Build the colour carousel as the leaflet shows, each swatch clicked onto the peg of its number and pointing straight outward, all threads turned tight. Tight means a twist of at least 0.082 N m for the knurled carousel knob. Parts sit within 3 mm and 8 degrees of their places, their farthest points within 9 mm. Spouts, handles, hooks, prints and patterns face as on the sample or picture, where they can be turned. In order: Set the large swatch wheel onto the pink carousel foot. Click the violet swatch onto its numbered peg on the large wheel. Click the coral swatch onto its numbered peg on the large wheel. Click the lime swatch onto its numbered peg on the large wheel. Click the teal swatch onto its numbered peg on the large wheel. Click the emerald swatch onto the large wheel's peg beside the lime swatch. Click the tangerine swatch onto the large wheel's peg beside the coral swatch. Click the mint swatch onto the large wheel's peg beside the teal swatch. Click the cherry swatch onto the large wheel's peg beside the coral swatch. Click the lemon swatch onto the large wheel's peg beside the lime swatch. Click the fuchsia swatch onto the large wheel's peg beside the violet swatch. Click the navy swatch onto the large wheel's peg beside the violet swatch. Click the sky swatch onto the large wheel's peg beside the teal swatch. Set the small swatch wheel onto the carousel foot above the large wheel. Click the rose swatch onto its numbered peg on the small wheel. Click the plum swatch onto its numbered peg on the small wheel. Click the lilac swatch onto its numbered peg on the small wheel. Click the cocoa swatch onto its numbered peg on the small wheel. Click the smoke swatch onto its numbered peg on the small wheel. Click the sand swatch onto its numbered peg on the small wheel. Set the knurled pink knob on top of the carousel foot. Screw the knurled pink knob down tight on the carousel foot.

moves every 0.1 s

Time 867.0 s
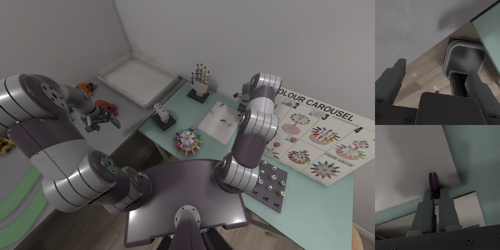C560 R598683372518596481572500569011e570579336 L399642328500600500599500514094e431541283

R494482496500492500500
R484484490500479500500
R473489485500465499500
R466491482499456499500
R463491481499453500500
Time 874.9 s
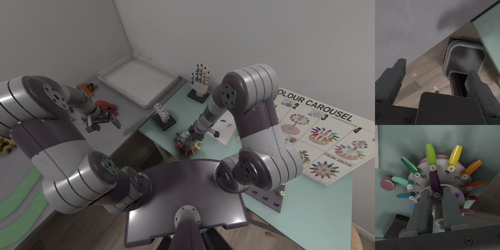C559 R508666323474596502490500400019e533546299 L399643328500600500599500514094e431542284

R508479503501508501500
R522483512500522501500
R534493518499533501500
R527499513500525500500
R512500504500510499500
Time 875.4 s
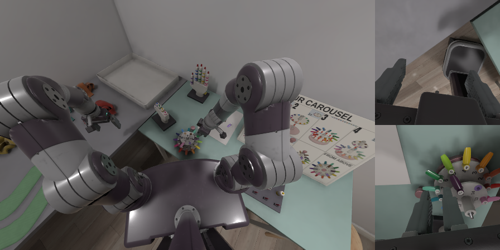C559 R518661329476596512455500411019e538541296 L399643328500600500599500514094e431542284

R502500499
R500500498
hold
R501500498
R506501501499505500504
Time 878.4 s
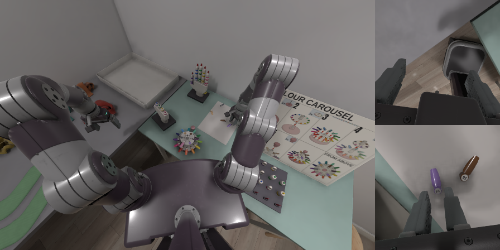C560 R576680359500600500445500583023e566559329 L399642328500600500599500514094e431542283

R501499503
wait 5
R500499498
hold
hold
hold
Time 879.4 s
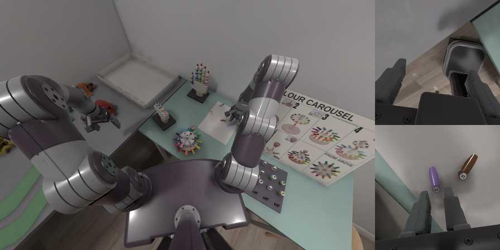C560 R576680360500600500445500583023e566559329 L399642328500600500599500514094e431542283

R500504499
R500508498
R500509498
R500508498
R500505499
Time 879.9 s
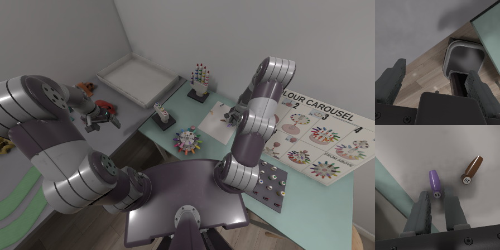C560 R576684359500600500445500583023e567562331 L399642328500600500599500514094e431542283

hold
hold
R499499499500500500477
hold
hold
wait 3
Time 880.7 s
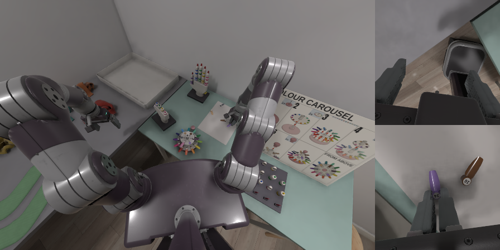C560 R576684360500600500445500583011e567562332 L399642328500600500599500514094e431542283

R498489496501498500500
R493479492501495500500
R480474480500487500500
R466474468499479500500
R457473463499475500500
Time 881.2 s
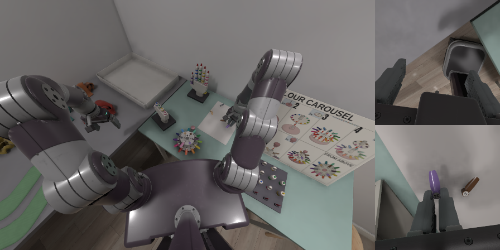C560 R568674352501600501430500572011e561552324 L399642328500600500599500514094e431542283

R453472462499472501500
R451471464499472501500
R450471466499472501500e467474462
R448471468499471501500 Le499498501
R447471469499471501500e472480455
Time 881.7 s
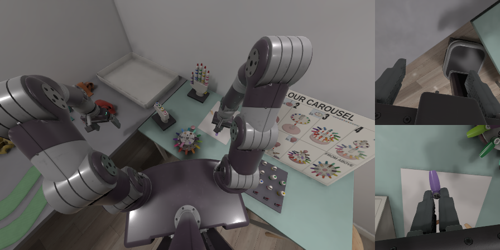C560 R542658334501600501404500527011e543536306 L399642328500600500599500514094e431542283

R446471473499472501500 Le499498501
R444471475498472501500
R443473478498471501500
R446483480499472502500
R455501486499478502500
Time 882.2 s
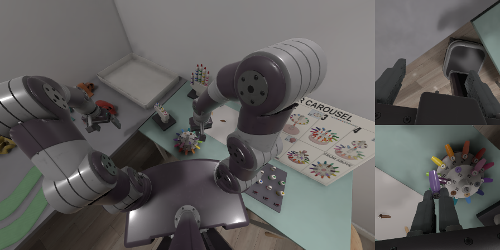C559 R513646321501600501403501475011e533530288 L399643328500600500599500514094e431542284

R467520491499485501500
R482535496499492501500
R494540499
R500532500500499501500
R501520500
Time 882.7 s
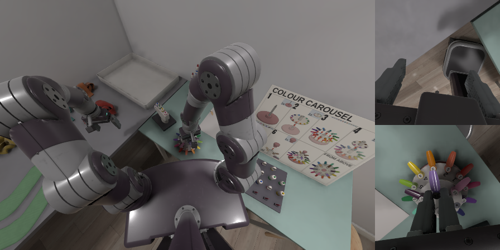C560 R504662319500600500408500461011e520538300 L399643328500600500599500514094e431542284

R501509499
hold
hold
hold
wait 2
R502500499
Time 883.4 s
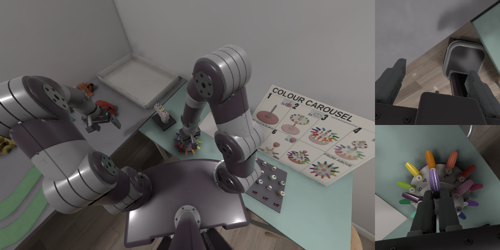C559 R504664319500600500408500461011e518540302 L399643328500600500599500514094e431542284

R502500500
hold
hold
hold
R501502499500499500500
R501505499500498500500
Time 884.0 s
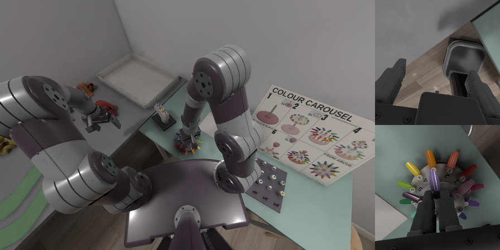C559 R504665319500600500408500460011e518540303 L399643328500600500599500514094e431542284

R501507499
R500507500
R500506500
R501505499
R501503499e500504499 Le500499500
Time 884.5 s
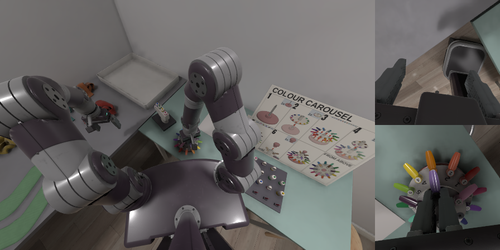C559 R504668319500600500409500459011e516543306 L399643328500600500599500514094e431542284

R501502499e501503498 Le500498500
R501502499
hold
hold
R501501499
R501499499500499500510
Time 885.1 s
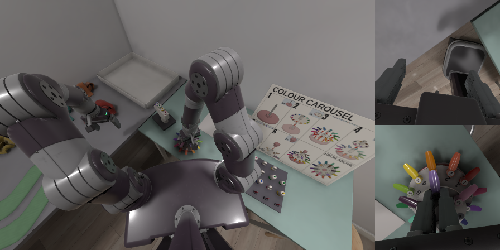C559 R504667319500600500409500459011e516542305 L399642328500600500599500514094e431541284

R501499499500499500508
R501499499500500500500
hold
R501498499
R501492499
R501483499
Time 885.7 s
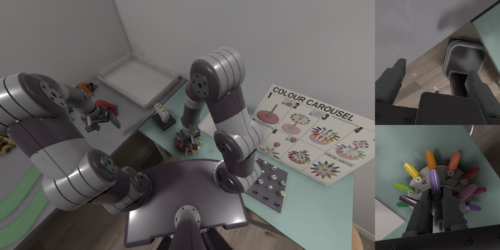C559 R504666319500600500409500459019e517541304 L399642328500600500599500514094e431541284

R502468499500501500500
R505458501500504500504
R517472509500515500500
R531493520500528500500
R541509529500538500500
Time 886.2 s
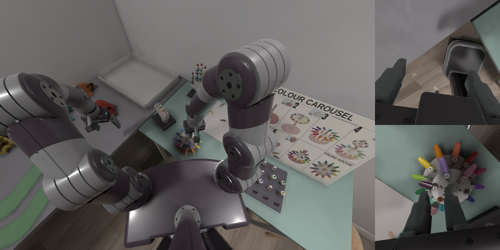C559 R511653324500600500402500480023e529534296 L399642329500600500599500514094e431541285

R548518534500545500500
R551521536500548500500
R552521535500548499500
R553522535501548499500
R552522534501548499500
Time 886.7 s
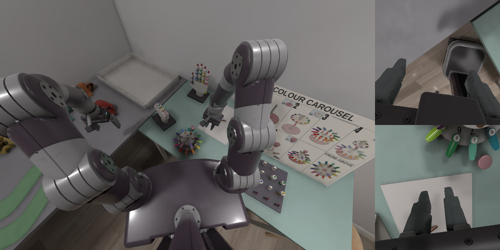C559 R536663343499600499421499561023e540542314 L399642328500600500599500514094e431541284

R552522534501549499500
R552521535500548498500
R552522535500548498500
R548522532501544499500
R535519523501533499500
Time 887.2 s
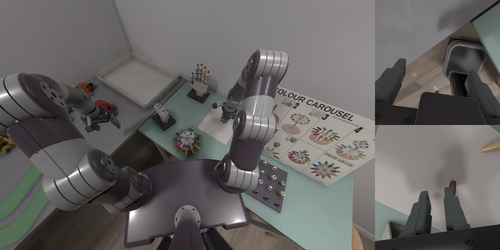C560 R562676361499600499496501600023e557556329 L399642328500600500599500514094e431541284

R522514513501520499500
R510507505501510499500
R503502501
hold
hold
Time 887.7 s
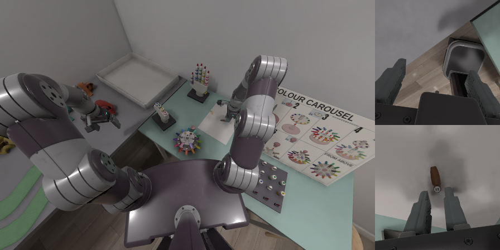C560 R568680365500600500515500599023e561561332 L399642328500600500599500514094e431541284

hold
hold
hold
R499499499
hold
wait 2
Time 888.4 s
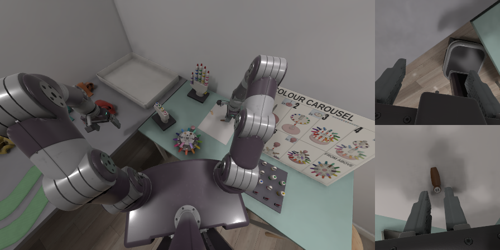C560 R568680365500600500515500599023e560561332 L399642328500600500599500514094e431541284

R500504499
R500508499
R500509499
R500508500501501500500
R500505500
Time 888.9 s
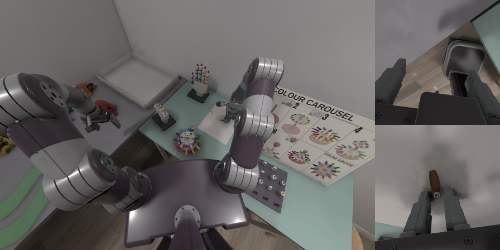C560 R568684365500600500516500599023e561563333 L399642328500600500599500514094e431541284

hold
hold
R500499499500500500477
hold
hold
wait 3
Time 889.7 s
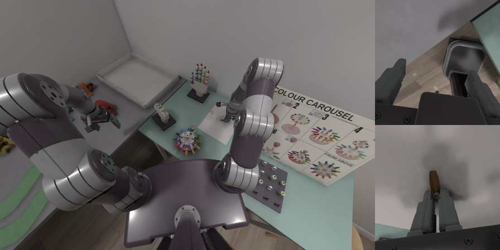C560 R568684365500600500516500599011e561564334 L399642328500600500599500514094e431541284

R498491499500497500500
R495483499500492500500
R486484500500478500500
R477490500500465500500
R471492500500456500500
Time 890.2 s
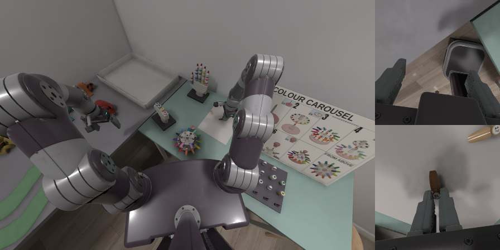C559 R562679366500600501485500599011e556559332 L399642328500600500599500514094e431541284

R469492499500452500500
R468492498500451500500
R468492496500450500500
R469491494500450500500
R469491493500450500500
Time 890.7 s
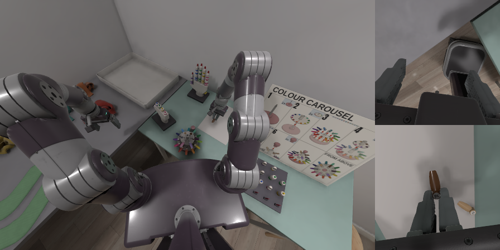C560 R545674364501600501412500548011e545555329 L399642328500600500599500514094e431541284

R470492491499450500500
R471492489499451501500
R472491487500452501500
R472491485500451500500
R473491484500450500500
